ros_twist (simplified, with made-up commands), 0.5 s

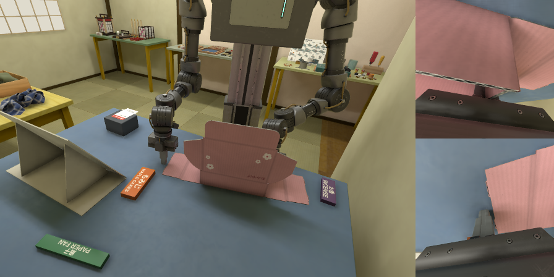R 371 -309 13, 5 -2 -100, 7 100 -2, 0. L 411 108 23, 54 -4 -84, 6 100 0, 2. Base. Camera 1018 -50 586, -83 -10 -55, -16 99 6

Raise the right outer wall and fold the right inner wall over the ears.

right_twist: {linear: {x: 0.002, y: 0.019, z: -0.004}, angular: {x: 0.00, y: 0.00, z: 0.00}}
right_gripper: {position: 0.000}
left_twist: {linear: {x: 0.000, y: 0.000, z: 0.000}, angular: {x: 0.00, y: 0.00, z: 0.00}}
left_gripper: {position: 0.000}
cmd_vel: {linear: {x: 0.000, y: 0.000}, angular: {z: 0.000}}
